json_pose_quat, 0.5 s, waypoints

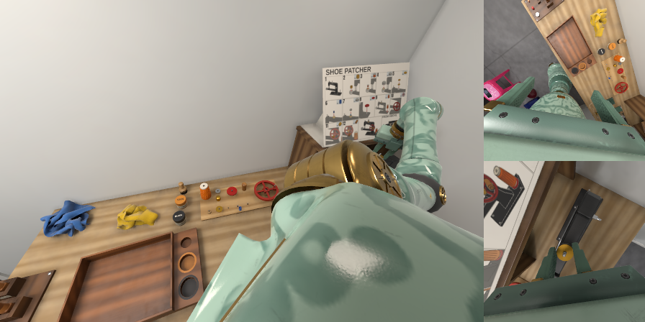R -147 -789 1035, 1 -27 -96, -99 10 -3, 31. L 410 38 1367, 0 0 -100, 0 -100 0, 110. Base. Head -60 42. Camera 86 -73 1450, 37 -64 -67, -87 -50 0
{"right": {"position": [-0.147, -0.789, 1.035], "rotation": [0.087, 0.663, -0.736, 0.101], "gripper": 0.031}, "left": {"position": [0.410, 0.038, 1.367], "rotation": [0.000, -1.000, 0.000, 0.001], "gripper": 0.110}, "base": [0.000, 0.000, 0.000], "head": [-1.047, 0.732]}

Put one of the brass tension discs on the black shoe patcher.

{"right": {"position": [-0.147, -0.789, 1.021], "gripper": 0.021}, "left": {"position": [0.410, 0.039, 1.367], "rotation": [0.000, -1.000, -0.001, 0.001]}}
